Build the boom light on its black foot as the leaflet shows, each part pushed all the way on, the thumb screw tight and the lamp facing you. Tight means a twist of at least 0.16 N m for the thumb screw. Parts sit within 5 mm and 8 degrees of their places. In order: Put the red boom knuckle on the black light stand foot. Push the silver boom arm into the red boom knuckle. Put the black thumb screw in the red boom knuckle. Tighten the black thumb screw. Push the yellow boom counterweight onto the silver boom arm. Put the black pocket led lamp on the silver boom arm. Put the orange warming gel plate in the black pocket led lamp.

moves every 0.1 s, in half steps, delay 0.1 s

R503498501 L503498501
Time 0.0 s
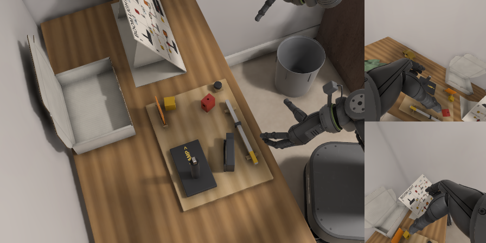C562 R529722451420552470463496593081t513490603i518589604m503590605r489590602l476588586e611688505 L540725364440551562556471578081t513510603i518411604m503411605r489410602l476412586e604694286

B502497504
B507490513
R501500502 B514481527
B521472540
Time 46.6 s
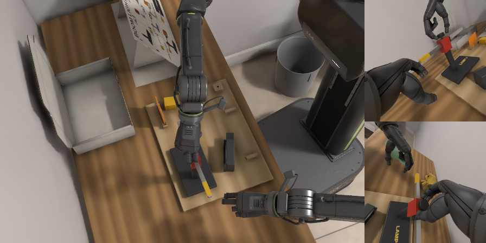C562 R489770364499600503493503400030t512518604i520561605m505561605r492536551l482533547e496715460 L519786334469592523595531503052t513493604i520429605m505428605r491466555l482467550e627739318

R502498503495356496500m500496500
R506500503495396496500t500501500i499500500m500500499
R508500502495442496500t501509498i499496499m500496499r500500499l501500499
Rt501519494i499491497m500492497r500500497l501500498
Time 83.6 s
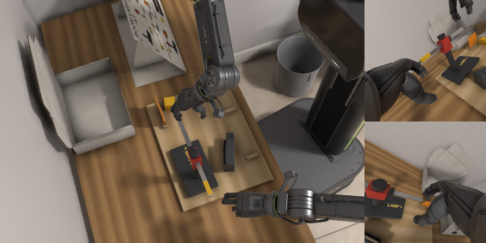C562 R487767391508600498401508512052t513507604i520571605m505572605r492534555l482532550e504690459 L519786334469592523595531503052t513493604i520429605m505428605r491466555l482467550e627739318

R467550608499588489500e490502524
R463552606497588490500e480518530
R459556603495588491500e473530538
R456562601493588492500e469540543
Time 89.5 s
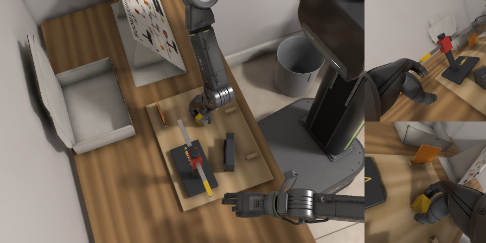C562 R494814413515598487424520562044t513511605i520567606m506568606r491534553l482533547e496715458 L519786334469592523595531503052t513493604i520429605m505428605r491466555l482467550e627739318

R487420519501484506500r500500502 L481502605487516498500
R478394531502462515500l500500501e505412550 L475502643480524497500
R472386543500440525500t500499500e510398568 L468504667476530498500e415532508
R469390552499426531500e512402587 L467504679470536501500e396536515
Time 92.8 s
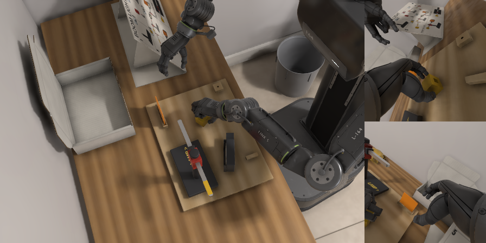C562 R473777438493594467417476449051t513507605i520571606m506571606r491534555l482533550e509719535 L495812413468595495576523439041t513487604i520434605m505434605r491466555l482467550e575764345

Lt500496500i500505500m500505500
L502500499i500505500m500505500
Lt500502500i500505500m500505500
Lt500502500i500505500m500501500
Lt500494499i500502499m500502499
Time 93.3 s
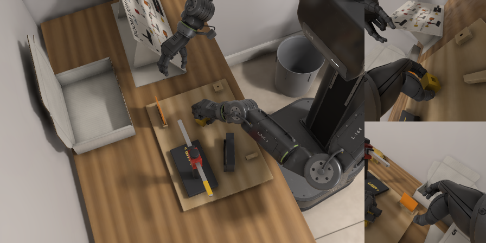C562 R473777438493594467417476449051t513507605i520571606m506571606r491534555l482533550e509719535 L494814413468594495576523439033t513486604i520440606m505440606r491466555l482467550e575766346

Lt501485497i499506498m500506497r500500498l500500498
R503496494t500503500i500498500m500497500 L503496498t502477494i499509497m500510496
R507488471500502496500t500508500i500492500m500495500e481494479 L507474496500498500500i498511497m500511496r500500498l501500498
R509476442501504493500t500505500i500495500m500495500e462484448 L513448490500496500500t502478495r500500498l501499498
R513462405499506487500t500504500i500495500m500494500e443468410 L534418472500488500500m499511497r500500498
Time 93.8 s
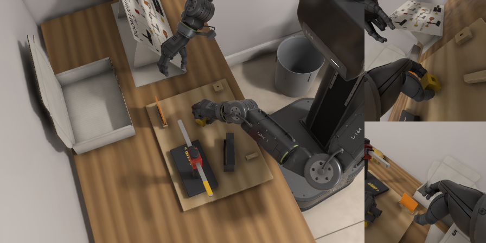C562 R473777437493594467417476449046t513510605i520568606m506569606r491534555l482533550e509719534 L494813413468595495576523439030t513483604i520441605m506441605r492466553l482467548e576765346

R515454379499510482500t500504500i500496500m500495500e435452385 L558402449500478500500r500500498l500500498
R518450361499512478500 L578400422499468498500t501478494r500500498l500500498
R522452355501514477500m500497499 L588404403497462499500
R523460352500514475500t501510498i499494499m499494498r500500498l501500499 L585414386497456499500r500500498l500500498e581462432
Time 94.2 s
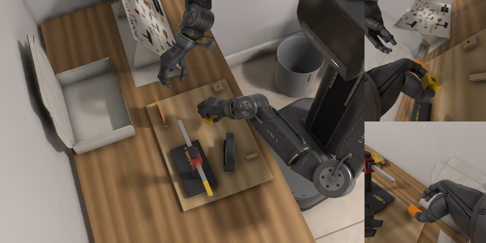C562 R474771420500595467413484453034t513515605i520562606m506563606r491534555l482533550e499712518 L501800407469595492582523447029t513483604i519441605m505441605r492466551l482467546e581761339

R523474352498514476500t500501500i500500499m499500500r501500500l501500500 L579424375499454498500e588454432
R525504360496512477500i500501500m500502500r500500501 L568432363498450497500
R525534373496510481500t499499501i500498501m500499501r500500501e484512362 L557440356498448497500t500478494r500499498l500499499
R524560404498508488500t500504500m500495500e489530391 L544448349498446497500
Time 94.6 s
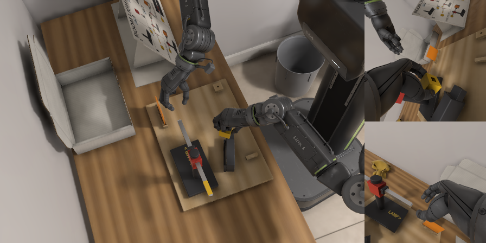C562 R478766397511594467408496460029t513519604i520560605m505561605r492534555l482533550e493707495 L513788387472595484592522468029t513483604i519441605m505441605r492466549l482467544e594755328

R519568436t500505500i500495500e493536419 L530454345498444497500
R514552467t500505500i500493500m500495500 L517460342500444496500
R508530489t500505500i500493499m500495500 L501464339500446496500
Rt500504500i500493500m500495500 L485470339498448497500
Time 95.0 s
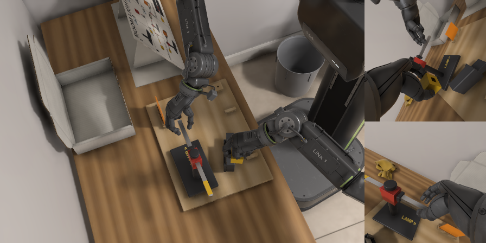C562 R481775384515593466407502463020t513523605i520555606m505556605r492534556l482533550e492711480 L519781363480595477598520496029t513483604i519442605m505441605r492465547l482466543e607748321

Rt500505500i500494500m500495500 L472476339499452498500
Rt500505500i500495500m500495500 L451484344499456498500
R501500502t499500500i500499499m500495500 L436488357499462498500e461488504
R502500499m500495500 L427492406499470498500e437496510
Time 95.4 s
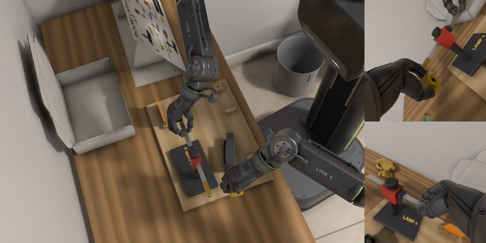C562 R481777383515593466407501463010t513527605i520549606m505549605r492534556l482533550e492712479 L516777337488596473596518522029t513483604i519442605m505441605r492465547l482466543e611744320

R503500496498500501500t500508498i499495499m500498499 L431496459497478499500e426502516
Rt502518494i498491497m500496497r500500498l500500498 L450496496498486501500
Rt503525490i498488496m500493495 L472496507
Rt504525490i498487495m499491495r500500497l500500498
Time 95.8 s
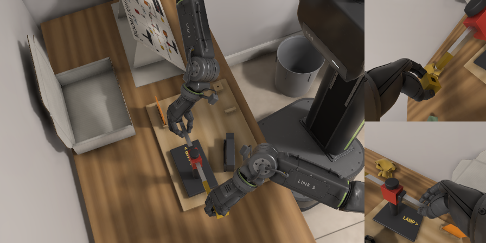C562 R481777383514593465407501463008t512527605i520547606m505548605r492534555l482533550e492712479 L505777326494596472592517535029t512483604i519442605m505441605r492465547l482466543e601744321

Rt504523491l500500498
Rm499490495r500500498
R503500501r500500498l501500498
Lt500478494i500510498r500499500l500499499
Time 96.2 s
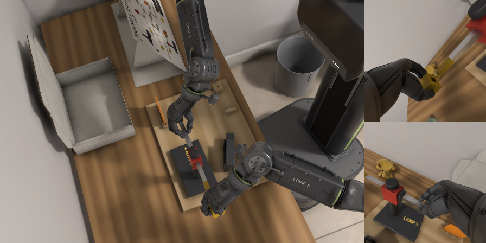C562 R481777382514593465407500463007t513528605i522547606m504548605r492533552l482533547e492713479 L503777326493596471591517537029t512483604i519442605m505441605r492465547l482466543e600744322

Ri495486494m500491495r500500498l500500498
R502500503 L502496503
R503500505r500500498l500500498 L501496506
hold
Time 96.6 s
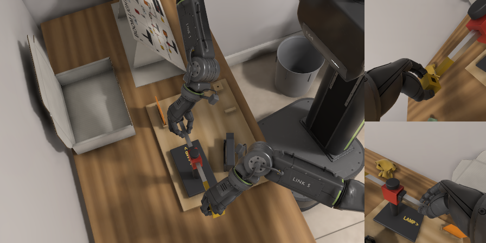C562 R482777382514593465407500463007t512528605i519547606m505547605r492533550l482533545e492713479 L503777326493596471591517537029t512483604i520442605m505441605r492464547l481465542e600744322

hold
hold
Ri499486494m500491496r500501499l500501499
hold
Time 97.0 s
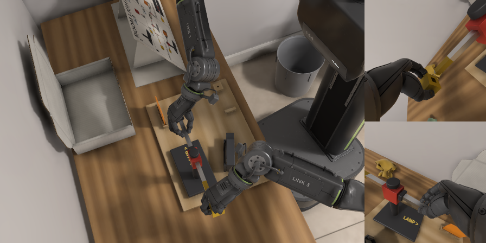C562 R482777383514593465407500463007t512528605i518547606m505547605r492533549l482533544e492713479 L503777327493596471591517537029t512483604i520442605m505441605r492464547l481465542e599744322

hold
hold
Rr499501499l500501500 L498492505496502500500
L495488512494502501500
L490488519
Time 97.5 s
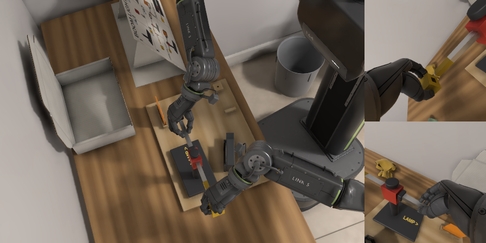C562 R482777383514593465407500463006t513528605i521547606m506547605r492535547l482535543e492713479 L503777327493595470592518536029t512483604i520442605m505441605r492464547l481465542e599744322

L490492526
L488496532
L489498538
L488498544e471494509
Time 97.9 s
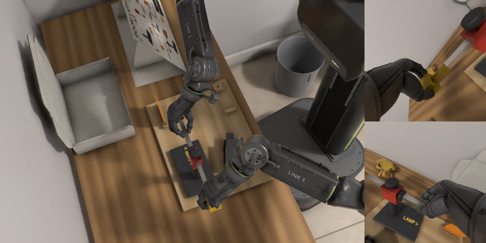C562 R482777383514593465407500463006t513528605i521547606m506547605r491535547l482535543e492713479 L501776331493595469592519535029t512483604i520442605m505441605r492464547l481465542e597744323

L487498542e470484508
L490496531e477482504
L496496518e486490503
Le494494501
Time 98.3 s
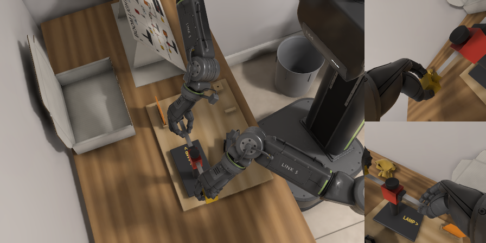C562 R481777383514593465407500463006t513528605i521547606m506547605r491535547l482535543e492713479 L499776336493595469592519535029t511483604i520442605m505441605r492464547l481465542e592743324

Lt503477494
hold
hold
Rt503518494i497489496m499494497r500501500
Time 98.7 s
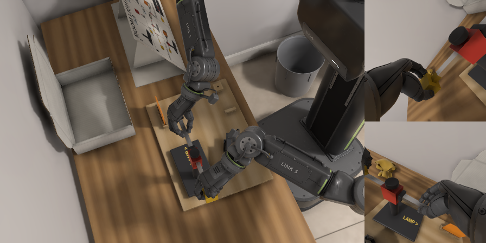C562 R481777383514593465407500463006t513528605i521547606m506547605r491535547l482535543e492713479 L499776337493595469592519535029t511483604i520442605m505441605r492464547l481465542e592742324

Rt501506498i499496499m500498499
Rt500499500i500501500m500501500r500499500
Rt500499500i500501500m500501500r500499500
Rt500499500i500502500m500502500
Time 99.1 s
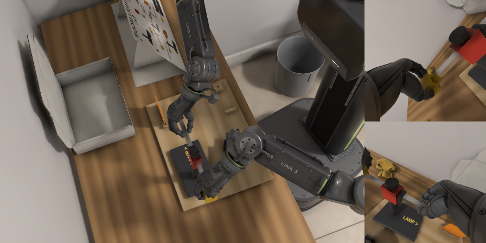C562 R481777383514593465407500463010t512526605i521548606m506548605r491535547l482535543e492713479 L499776337493595469592519535029t511483604i520442605m505441605r492464547l481465542e592742324

Rt500498500i500502500m500502500
Rt501495500i500508500m500506500r500500501l500499501
Ri500507499m500506500l500500502
Rt500498499r500499505l500499503
Rr500499503l501498503 L501496502
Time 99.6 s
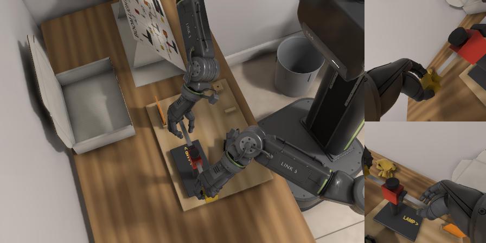C562 R482777383514593465407500463020t513522605i521555606m506554605r491534548l481535544e492713479 L499776337493595469592519535029t512483604i520442605m505441605r492464547l481465542e592742324

R500494504500498500500t500499500i499502500m500502500r500500502l501499504
R500472512501490502500t500494500i499507500m499508500r500501503
R500448521504478503500t500489500i500511500m499512500r500501503l500500503
R513438527508458507500t500491500i500509500 L504498503t503477493
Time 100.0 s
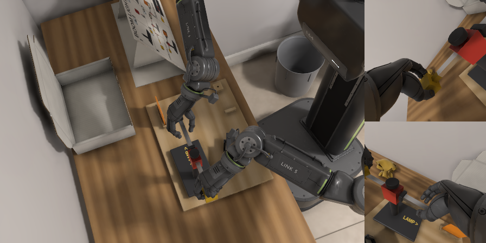C562 R481777383515593466408500462026t513520604i520559605m506558605r492534552l482533548e492712480 L499776337493595469592519535029t512483604i520442605m505441605r492464547l481465542e592742324

R530440529513438511500m500505500r500500502 L505500502501496502500e499492498
R547458526517424514500 L506502499501494502500e498486497
R556474522516418516500 L506502499503494501500e496484497
R557488516514416517500 L504500500503496501500
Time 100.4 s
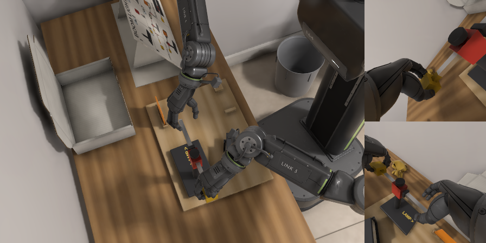C562 R485768388518595476422499438044t513511604i520567605m505568605r492534555l482533550e493705486 L499776337492595469591519537029t513483604i520442605m505441605r492464547l481465542e592741324

R557496512513416518500
R558502509511416519500 L503498501
R557508507509414520500e497508495
R556512505506414522500
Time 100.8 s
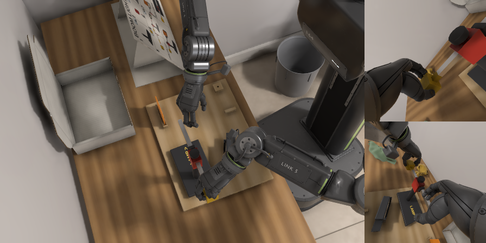C562 R493767390516598492457499410044t513511604i520568605m505568605r492534555l482533550e494703488 L500777337493595470590519538029t513483604i520442605m505441605r492464547l481465542e592740324

R555516504503414521500
R552520503501414522500
R550522504498414522500
R548526503494414522500
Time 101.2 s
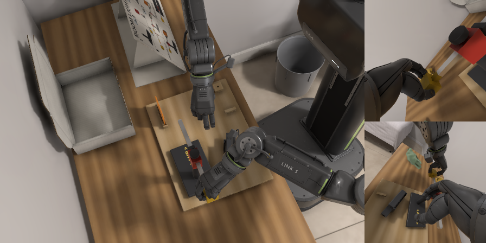C562 R501769391505600500503500400044t513511604i520568605m505568605r492534555l482533550e493707486 L500777336493595470590519538029t513483604i520442605m505441605r492464547l481465542e592740324

R545530502491416521500e491552484
R541534500488416520500e493554479
R538538499488416520500e494556473
R537542496485414518500e496560472
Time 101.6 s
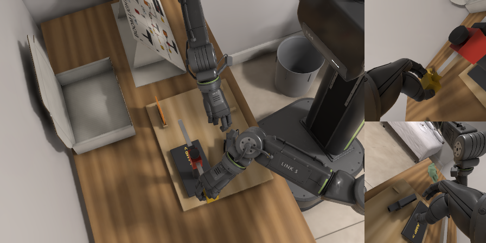C562 R508774391494600496547500412044t513511604i520568605m505568605r492534555l482533550e491714484 L500777336493595470590519538029t513483604i520442605m505441605r492464547l481465542e592740324

R534546495484414516500e497566470
R527550492480414513500e500568468
R522554490480416513500e504572466 Lt501478493
R518562487478416510500e508574457
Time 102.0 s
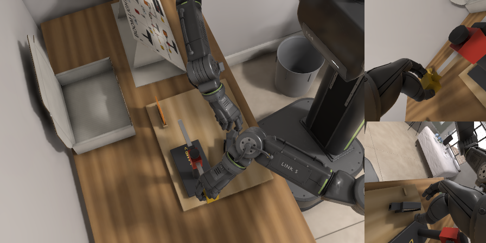C562 R513781389489598484582500443044t513511604i520568605m505568605r492534555l482533550e491724480 L500777336493595470590519538029t513483604i520442605m505441605r492464547l481465542e592740324

R514568483479418507500
R511576478481430504500
R507576475486446503500
R504558482490468503500
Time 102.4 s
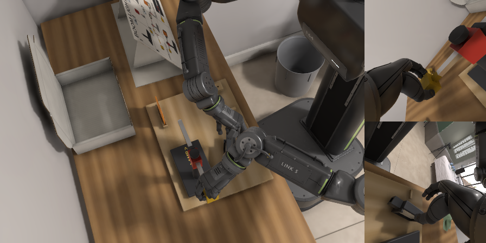C562 R515792386496595470599500484044t513511604i520568605m505568605r492534555l482533550e492736473 L500777336493595470590519538029t513483604i520442605m505441605r492464547l481465542e592740324

R502532492495484503500
hold
hold
hold
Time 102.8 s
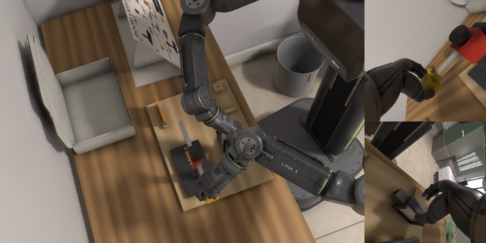C562 R516799384499594466600500498044t513511604i520568605m505568605r492534555l482533550e494741468 L500777336493595470590519538029t513483604i520442605m505441605r492464547l481465542e592740324

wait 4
R501498502
Lt500478494
hold
hold
R503516496t500503500i500499500m500499500
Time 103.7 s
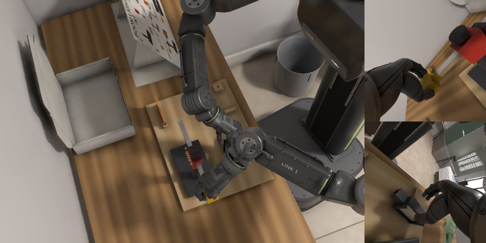C562 R516799383499594466600500498044t513511604i520568605m505568605r492534555l482533550e494741468 L500777336493595470590519538029t512483604i520442605m505441605r492464547l481465542e592740324

R501532490t500509499i500496500m500496499r500500499l500500499
R503546485t500505500i500495500m500495500r500499500l501500500
R503548485t500504500i500495500m500495500e514524472
R503536489t500503500i500495500m500496500r500500501l500500501
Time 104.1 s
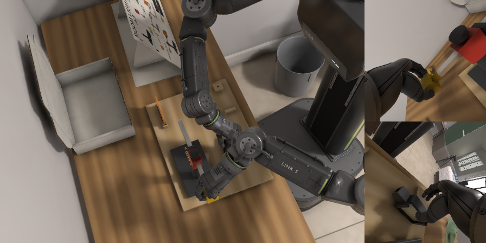C562 R516803382499594466600500498035t513517604i520564605m505564605r492534555l482533549e495744466 L500777336493595470590519538029t512483604i520442605m505441605r492464547l481465542e592740324

Rt500503500i500495500m500495500
Rt500503500i500495500m500495500
Rt500503500i500495500m500496500
Rt500503500i500495500m500495500
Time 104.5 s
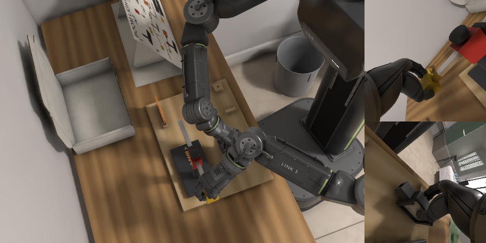C562 R516807380499594466600500498026t513520604i520558605m505558605r492534556l482533550e497746464 L500777336493595470590519538029t512483604i520442605m505441605r492464547l481465542e592740324

Rt500499500i500499500m500495500
Rt500504499i500498499m500498499
Rt501513497i499494498m500496498r500500498l501500498
R499496503t502522493i499490497m500493496
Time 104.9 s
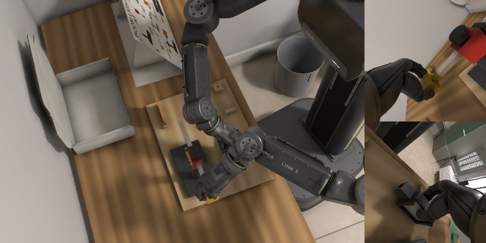C562 R516807380499594466600500498023t513520604i520556605m505556605r492534556l482533550e497746464 L500777336493595470590519538029t512483604i520442605m505441605r492464547l481465542e592740324

R500474504500506500500t502522493i498489497m500491496r500500497
R500450509500516500500i498488497m499490496l500500498
R497430523500536500500r500500498 Lt502477494
R491424537500554500500r500500498l500500498e472444577
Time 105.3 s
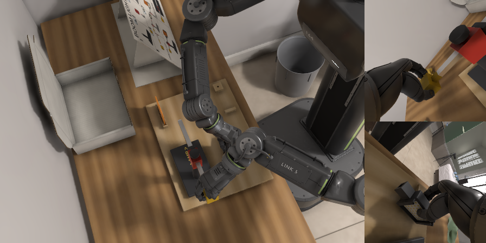C562 R515803381497594466600500493021t513522604i519555605m505556605r492534553l482533548e496744466 L500777336493595470590519538029t512483604i520442605m505441605r492464547l481465542e592740324

R484430550499568498500r500500498l501500498e474438593
R480438555499574498500
R477450557499576498500r500500498l500501498
R475458553499578498500
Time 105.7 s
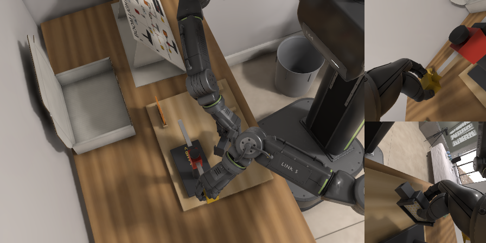C562 R512793388485594469591501458021t513522604i519555605m504555605r492534551l483533546e492735479 L500777336493595470590519538029t512483604i520442605m505441605r492464547l481465542e592740324

R473464550499578498500
R472468548499576498500t501521493r500501498l500501498
R468470545499576498500
R467472544501576497500
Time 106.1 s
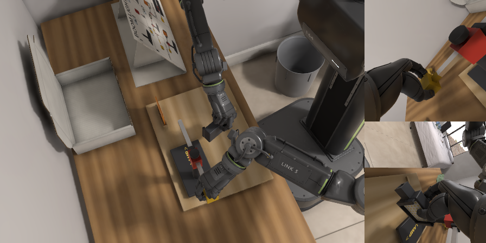C562 R507788396473594478566501425021t513522604i519555605m504555605r492534548l482535543e491725491 L500777336493595470590519538029t512483604i520442605m505441605r492464547l481465542e592740324

R465474540499578498500
R463476537499578498500r500501499
R460478534500580500500
R457478533500580500500
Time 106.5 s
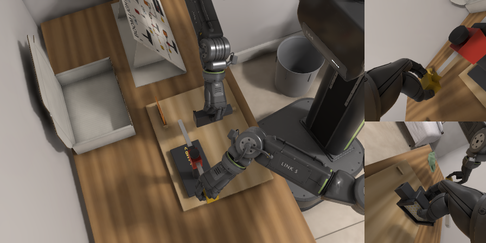C562 R501784403468594490529500404021t512522604i519555605m504555605r492535547l482535543e492724499 L500777336493595470590519538029t512483604i520442605m505441605r492464547l481465542e592740324

R454478533500580500500e501506506
R454480533500578500500e499502498
R451480532501578502500e497496490
R450480530501578502500e495498482
